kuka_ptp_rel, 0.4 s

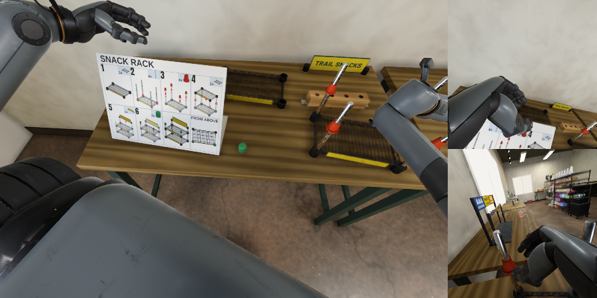R joints 51 34 -53 62 0 -75 150, 795 -309 190, 74 -5 -67, 1 -100 8, 33, tips 17 22 123, 26 71 125, 6 72 125, -13 40 66. L joints -41 57 53 132 93 -46 58, 451 438 381, 49 -71 -50, -83 -56 -1, 34, tips 16 -22 124, 26 -72 125, 6 -72 125, -13 -40 66. Torso joints 752. Base. Camera 110 32 642, 47 25 -85, 47 -88 0

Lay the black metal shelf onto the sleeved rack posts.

R: PTP_REL {A1 -0.90, A2 1.02, A3 0.67, A4 2.51, A5 -0.16, A6 -1.16, A7 -0.31}
R: GRIP(33.2)
L: PTP_REL {A1 -0.07, A2 -0.08, A3 0.10, A4 0.14, A5 -0.02, A6 -0.03, A7 0.04}
L: GRIP(34.1)
